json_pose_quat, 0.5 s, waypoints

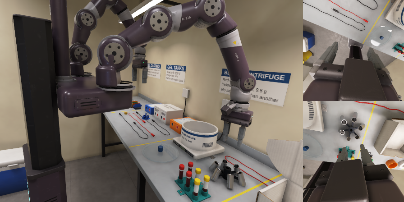R 424 -447 189, 0 0 -100, 13 -99 0, 42. L 391 136 353, 0 0 -100, 0 -100 0, 94. Base. Camera -203 -686 464, 63 74 -23, 77 -64 5
{"right": {"position": [0.424, -0.447, 0.189], "rotation": [0.001, -0.998, -0.066, 0.001], "gripper": 0.042}, "left": {"position": [0.391, 0.136, 0.353], "rotation": [0.001, -1.000, 0.000, 0.001], "gripper": 0.094}, "base": [0.000, 0.000, 0.000]}

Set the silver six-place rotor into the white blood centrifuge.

{"right": {"position": [0.450, -0.443, 0.102], "rotation": [-0.001, -0.997, -0.079, -0.003]}}
